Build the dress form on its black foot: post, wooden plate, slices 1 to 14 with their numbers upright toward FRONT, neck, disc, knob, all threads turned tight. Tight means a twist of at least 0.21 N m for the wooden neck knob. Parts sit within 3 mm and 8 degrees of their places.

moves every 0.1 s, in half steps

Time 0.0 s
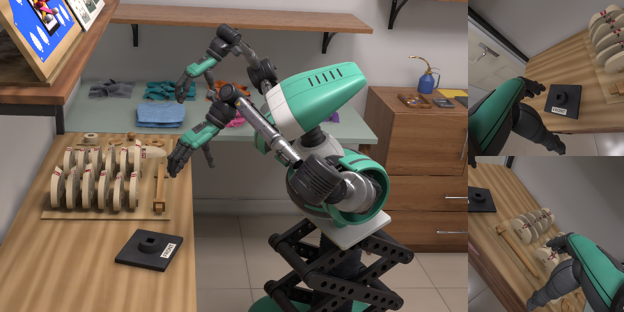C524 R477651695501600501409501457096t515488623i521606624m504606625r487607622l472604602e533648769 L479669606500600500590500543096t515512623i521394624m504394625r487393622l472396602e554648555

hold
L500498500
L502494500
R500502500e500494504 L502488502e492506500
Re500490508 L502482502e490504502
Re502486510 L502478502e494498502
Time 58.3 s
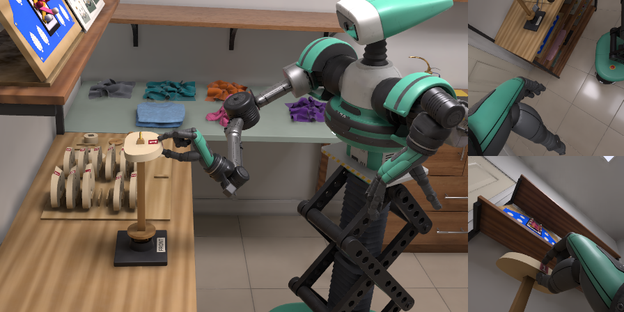C524 R460649592401498490502400500010t515530625i516563625m507545563r490543556l478541551e513654680 L590636504532594487587466464096t515512623i521394624m504394625r487393622l472396602e661614536

Rt500492500i499506500r500499502
Rm500499505r500498506l500499504
Rt500498500m500500506r500499504
Rr500498506l501499506
Rm500499506r500499505
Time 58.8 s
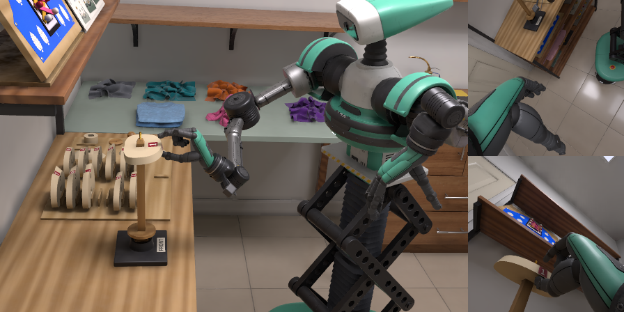C524 R460649592401499490501400500019t515523625i515569626m507545570r490540563l478540557e513654680 L590636504532594487587466464096t515512623i521394624m504394625r487393622l472396602e661614536

R500504500t500502500l500500503
R500524502t500502499m500499504r500500502l500500502e504504494
R500550502r500500501e510512490
R498576502
R498592500500500498500
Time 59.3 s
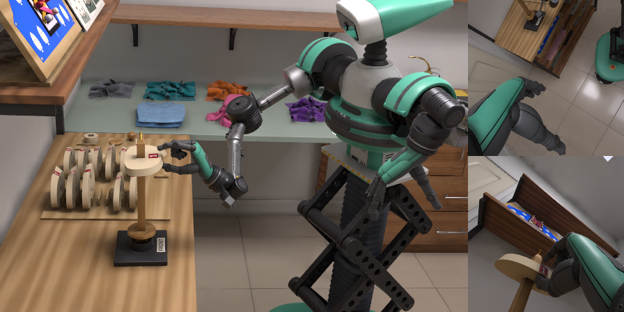C524 R460660593401498490502400500017t515525624i515569626m507543574r490540566l478539559e515656678 L590636504532594487587466464096t515512623i521394624m504394625r487393622l472396602e661614536

R500600500
R500600502500498498500
R500596502
R498588502502498496500
R498568500502500488500
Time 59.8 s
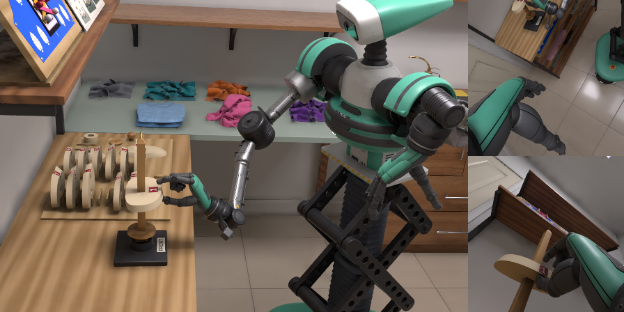C524 R460683593401500489500400500017t515525624i515569626m507543574r490540566l478539559e525666671 L590636504532594487587466464096t515512623i521394624m504394625r487393622l472396602e661614536

R496546500502500482500
R494528500502500480500
R494524500504500480500
R494522500504500478500e490498510
R496522500502500478500
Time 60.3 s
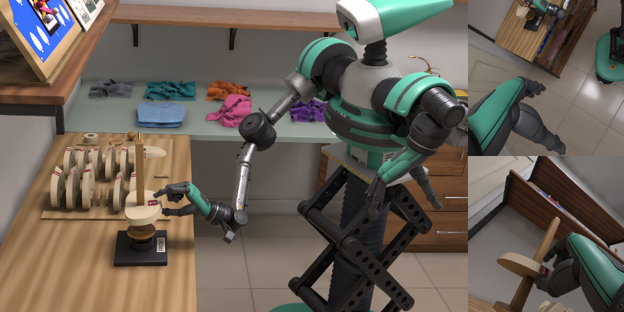C524 R459691593402518489482402498017t515525624i515569626m507543574r490540566l478539559e526668672 L590636504532594487587466464096t515512623i521394624m504394625r487393622l472396602e661614536

R494522500502500480500
R494524500502500480500
R494522498502500478500
R494522500502500478500
R494524500504500480500
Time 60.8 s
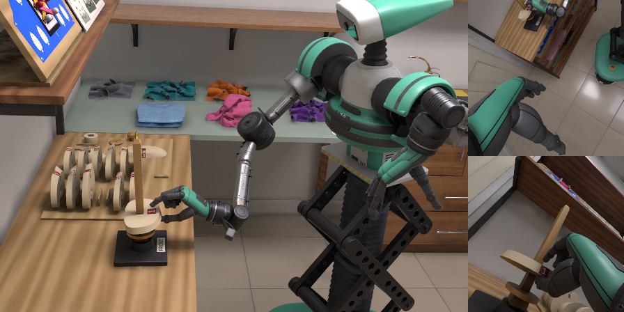C524 R457698593407535490465406496017t515525624i515569626m507543574r490540566l478539559e525668674 L590636504532594487587466464096t515512623i521394624m504394625r487393622l472396602e661614536

R496524500504500480500
R504520500502500484500
R512514502502500488500
R522512504500500494500
R530510504
